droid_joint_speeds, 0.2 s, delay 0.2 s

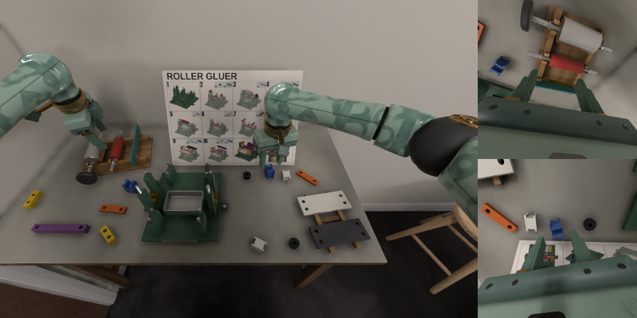R joints 88 19 -90 74 112 -100 72, 564 -99 74, 0 0 -100, -26 97 0, 44. L joints 77 48 -58 69 102 -110 -19, 612 410 133, 15 3 -99, 93 33 15, 66. Torso joints 283. Base. Head 0 49. Camera 167 0 535, 66 0 -75, 0 -100 0

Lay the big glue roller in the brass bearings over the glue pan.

[0.00, 0.00, 0.00, -0.01, 0.00, 0.00, 0.00, 0.60, -0.08, 0.01, 0.18, -0.21, -0.19, 0.18, -1.96, 0.40, 0.000, 0.000, 0.000, 0.00, 0.00, 0.00]
